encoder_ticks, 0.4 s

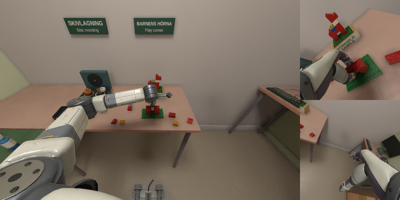R joints 86 90 -46 125 -89 92 -144, 400 -380 324, 0 0 -100, 100 0 0, 96, tips 15 -12 123, 21 106 124, 4 106 125, -13 107 122, -28 104 102. L joints 67 44 -72 102 38 -87 77, 613 223 68, 0 0 -100, -92 -39 0, 25, tips 15 -27 124, 23 -67 125, 5 -67 125, -10 -43 56, -22 -42 51. Torso joints 612. Base. Head 23 39. Camera 128 34 554, 71 31 -63, 40 -92 0
3025,3069,1522,3474,1040,3097,405,96,15,-12,123,21,106,124,4,106,125,-13,107,122,-28,104,102,2812,2544,1233,3206,2482,1058,2926,25,15,-27,124,23,-67,125,5,-67,125,-10,-43,56,-22,-42,51,612,0,0,2048,2314,2493

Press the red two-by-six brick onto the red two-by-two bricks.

3024,3060,1521,3470,1034,3101,406,96,15,-12,123,21,106,124,4,106,125,-13,107,122,-28,104,102,2794,2539,1226,3189,2468,1080,2928,10,19,-67,106,21,-46,117,5,-46,116,-10,-43,56,-21,-42,51,611,0,0,2048,2314,2493
